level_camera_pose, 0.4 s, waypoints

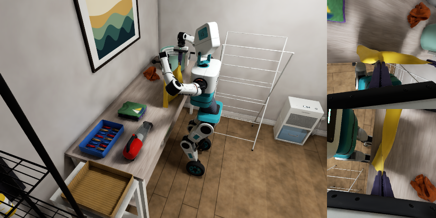R 154 837 1756, -5 99 -14, -93 0 36, 2. L 36 816 1445, 16 90 40, 4 -41 91, 3. Base. Camera 1111, 0 62 78, 100 0 0
R538709689495599486407500536002 L509704611516590540504459591003 B500500500

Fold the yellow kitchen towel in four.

R529714693493598483406500535000 L499708615514592538507461592001
